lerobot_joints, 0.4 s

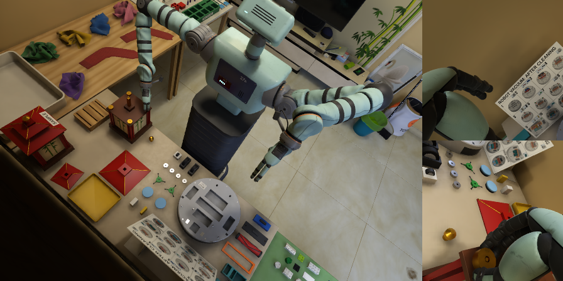R joints -1 93 -58 124 8 -11 56, 221 -347 192, -1 0 -100, 78 63 -1, 17, tips 11 23 104, 20 53 105, 5 52 105. L joints 11 138 10 122 135 -60 57, 365 292 640, 1 0 -100, -100 -1 -1, 81, tips 13 10 103, 18 -89 104, 3 -90 105. Torso joints 440. Base. Camera 816 234 1320, -51 -15 -85, -59 77 22
{"right_j1.pos": -1.1, "right_j2.pos": 92.9, "right_j3.pos": -57.6, "right_j4.pos": 124.1, "right_j5.pos": 8.1, "right_j6.pos": -10.6, "right_j7.pos": 55.9, "right_grip.pos": 22, "right_thumb_x.pos": 10.7, "right_thumb_y.pos": 22.5, "right_thumb_z.pos": 104.4, "right_index_x.pos": 19.5, "right_index_y.pos": 52.8, "right_index_z.pos": 104.8, "right_middle_x.pos": 4.6, "right_middle_y.pos": 52.2, "right_middle_z.pos": 104.8, "left_j1.pos": 11.4, "left_j2.pos": 137.9, "left_j3.pos": 9.9, "left_j4.pos": 121.7, "left_j5.pos": 134.5, "left_j6.pos": -60.4, "left_j7.pos": 57.3, "left_grip.pos": 100, "left_thumb_x.pos": 12.7, "left_thumb_y.pos": 10.4, "left_thumb_z.pos": 103.3, "left_index_x.pos": 17.8, "left_index_y.pos": -89.0, "left_index_z.pos": 104.3, "left_middle_x.pos": 3.5, "left_middle_y.pos": -89.5, "left_middle_z.pos": 105.2, "t1.pos": 440.1, "forward.pos": 0.0, "left.pos": 0.0, "turn_left.pos": 0.0}

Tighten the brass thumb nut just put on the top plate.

{"right_j1.pos": -28.8, "right_j2.pos": 72.7, "right_j3.pos": -26.0, "right_j4.pos": 133.0, "right_j5.pos": 13.6, "right_j6.pos": -53.5, "right_j7.pos": 86.3, "right_grip.pos": 3, "right_thumb_x.pos": 15.5, "right_thumb_y.pos": 36.4, "right_thumb_z.pos": 100.4, "right_index_x.pos": 18.7, "right_index_y.pos": 47.1, "right_index_z.pos": 103.1, "right_middle_x.pos": 4.6, "right_middle_y.pos": 46.9, "right_middle_z.pos": 102.7, "left_j1.pos": 11.5, "left_j2.pos": 138.0, "left_j3.pos": 10.0, "left_j4.pos": 121.3, "left_j5.pos": 135.1, "left_j6.pos": -60.9, "left_j7.pos": 57.0, "left_grip.pos": 100, "left_thumb_x.pos": 12.7, "left_thumb_y.pos": 10.4, "left_thumb_z.pos": 103.3, "left_index_x.pos": 17.8, "left_index_y.pos": -89.0, "left_index_z.pos": 104.3, "left_middle_x.pos": 3.5, "left_middle_y.pos": -89.5, "left_middle_z.pos": 105.2, "t1.pos": 437.2, "forward.pos": 0.0, "left.pos": -0.1, "turn_left.pos": 0.0}
